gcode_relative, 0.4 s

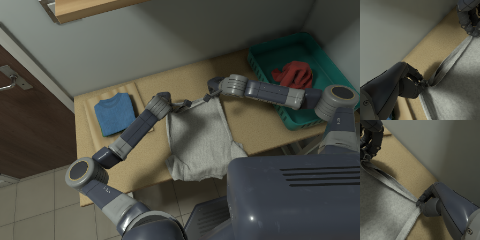R 591 -104 852, 0 0 -100, 98 18 0, 0, tips 10 54 118, 18 49 122, 2 61 127, -12 51 121, -27 52 110. L 591 106 851, 0 0 -100, -98 18 0, 0, tips 17 -43 122, 22 -57 126, 4 -54 124, -12 -51 122, -28 -53 110. Base. Camera 85 115 1687, 46 -5 -88, -26 -96 -9

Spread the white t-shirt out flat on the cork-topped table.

T1 G91 G1 X-0.3 Y0.0 Z0.1
T2 G91 G1 X-0.6 Y0.0 Z0.3
M100 (base) -1.5 0.0 0.0
